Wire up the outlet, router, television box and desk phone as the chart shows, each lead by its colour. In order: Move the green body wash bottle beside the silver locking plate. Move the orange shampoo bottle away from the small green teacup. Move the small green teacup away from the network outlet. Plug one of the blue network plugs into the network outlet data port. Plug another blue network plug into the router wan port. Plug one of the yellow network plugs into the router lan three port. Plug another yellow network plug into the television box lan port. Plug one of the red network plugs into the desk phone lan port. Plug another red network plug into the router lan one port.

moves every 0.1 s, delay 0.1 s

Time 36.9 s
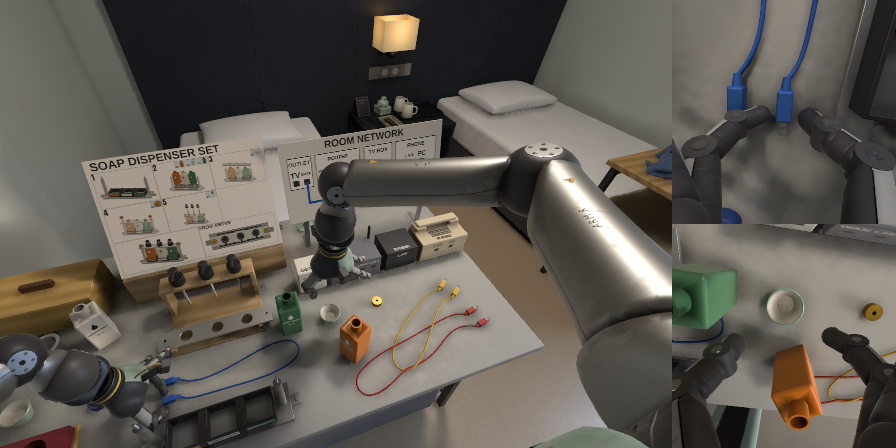C543 R496656361493599512586500551060t500460645i523603629m500538647r477598633e570564336 L408688308521596516539507408020t500520645i523398630m500482647r477398630e368593231

Rt500512500m500488500 Lt500496500m500505500
Rt500512500m500488500 Lt500496500
Rt500512500m500489500 Lt500497499m500506498
Rt500505499i500499501m500492498r500504496 Lt500489496i500502502m500518492r500502502
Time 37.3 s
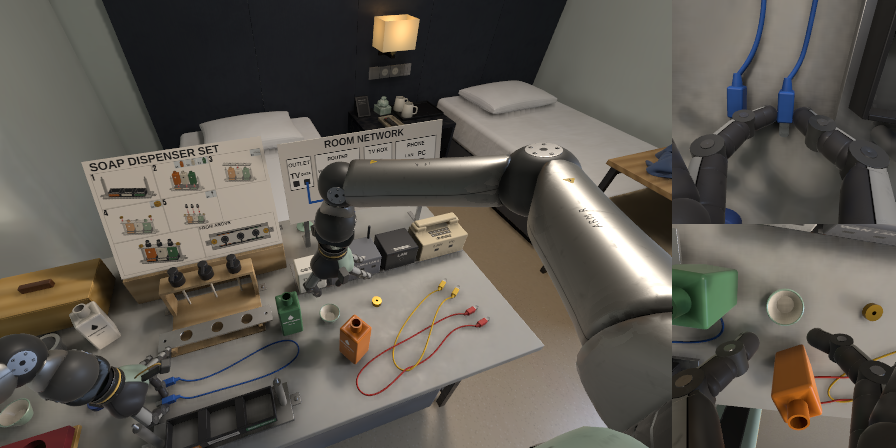C543 R496656361493599512586500551035t500472645i523603629m500525647r477598633e570564336 L408688308521596516539507408011t500516645i523398630m500487647r477398630e368593231

Rt500515495i500497503m500478491r500502498 Lt500485493i500506505m500523488r500506505
Rt500502500i500500499m500498500r500505496 Lt500486494i500508507m500520490r500508507
Rt500505499i500500499m500495499r500505496 Lt500487495i500508506m500518492r500508506
Rt500512496i500498502m500487495r500502498 Lt500488495i500507505r500507505
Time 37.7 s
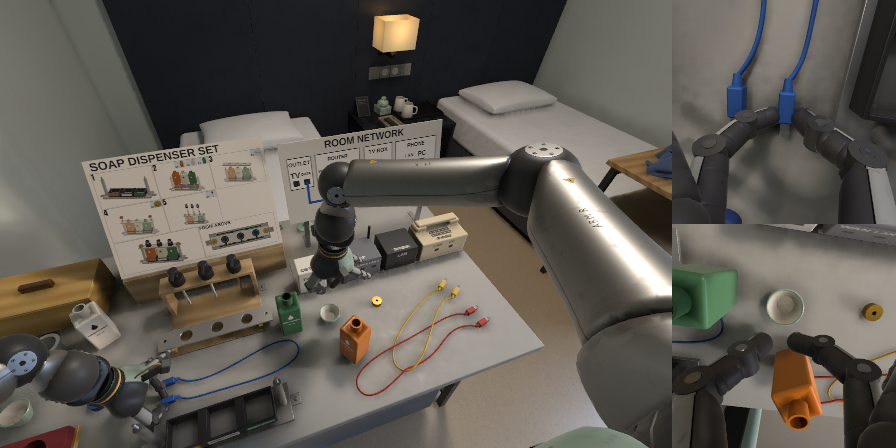C543 R496656361493599512586500551013t500481643i523601631m500512644r477598633e570564336 L408688308521596516539507408007t500515644i523404635m500490646r477404635e368593231

Rt500498501i500502499m500506502r500503497 Li500505503m500517492r500505503
R501498499t500496502 L501495500501500500500t500489496
R501497498500500501500 L502490500i500499499r500499499
R500495495500499502500 L508481502504503499500t500490496m500516493
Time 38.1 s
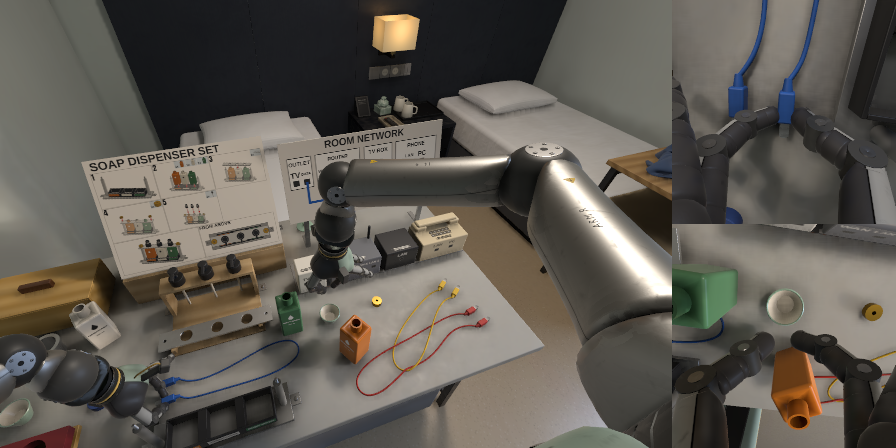C543 R496656360493599512586500551016t500482644i523602630m500515646r477601630e570564336 L408687308521596517539507408008t500514644i523415642m500489646r477415642e368593231

R500493493500499503500 L516472505507506498500
R500489491500498504500 L526468509512508497500m500515493
R500486490500498505500 L535468513516511496500
R500483487500498506500 L539471515518514495500
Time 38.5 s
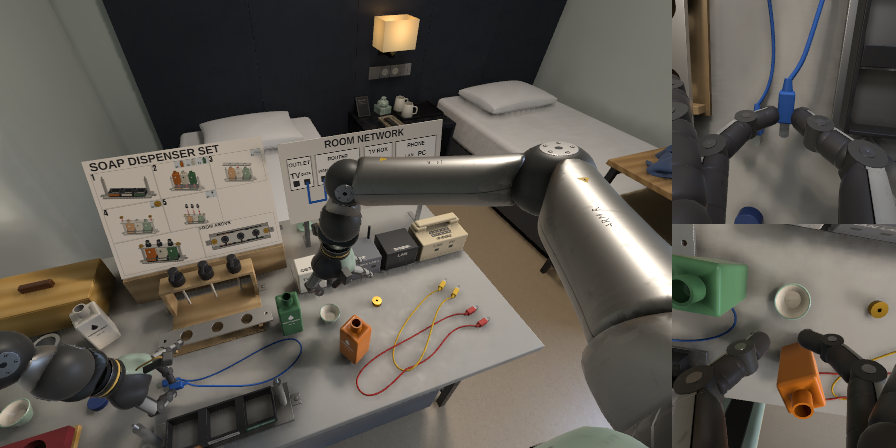C543 R496652358488599512585504553022t500479645i523602630m500519646r477602629e573563336 L417675311527592527530519407008t500515644i523416643m500489646r477416643e366590227

R499481485500497508500 L542473517520515494500t500489495m500517492
R498480484500496509500 L542476517520515494500t500487495m500519491
R498479482500496509500 L543477517521515495500m500520491e503507499
R498478481500496509500 L543478517521515494500e504508502
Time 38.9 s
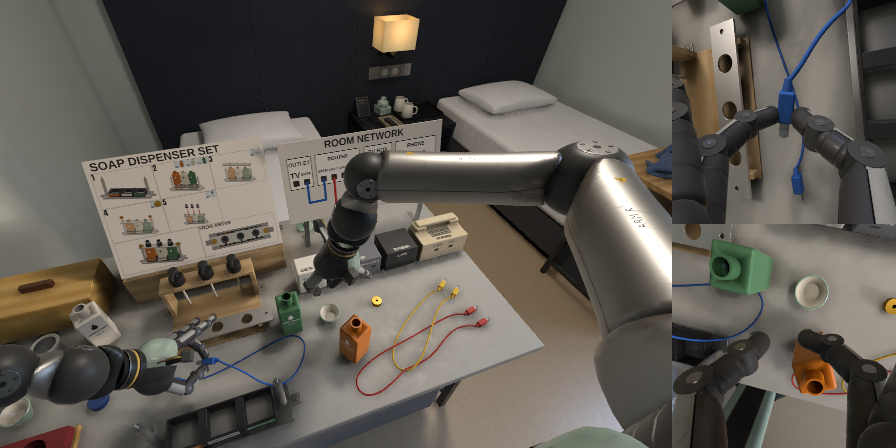C543 R495644351476596511581514557022t500479645i523602630m500519646r477602629e582562333 L435664320542579545511544411007t500514644i523416643m500489646r477416643e366591224

R497479481500496509500 L543480517520515494500
R496480481500496509500 L543481518521515494500t500488495m500519491
R495481482500496510500 L542481518521514494500t500489495m500517492
R495484483500496510500 L542481518521514494500t500490496m500516493
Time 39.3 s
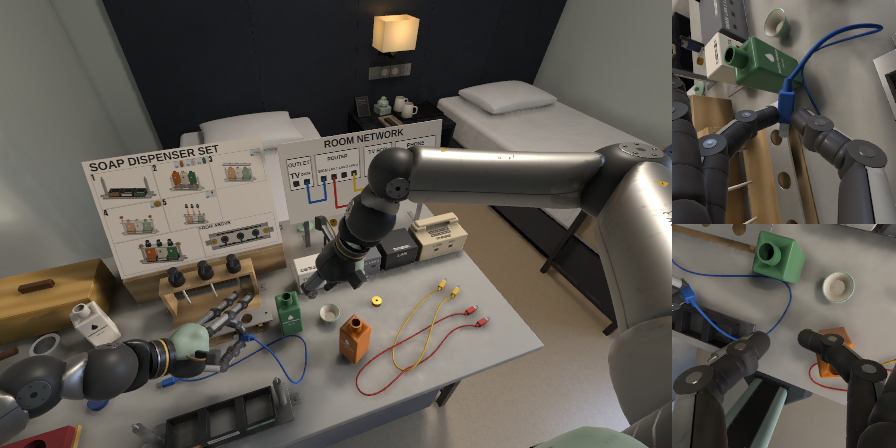C543 R493635343462592510575524562022t500479645i523602630m500519646r477602629e591560330 L454655328559559555498569428007t500514644i523416643m500489646r477416643e368596226

R495488484500497508500 L543481518520515495500m500515493
R493493488500497506500 L540482517519514495500
R492499492500498505500 L536483516517512495500t500491496e515512522
R494503495500499503500 L527487511513509496500
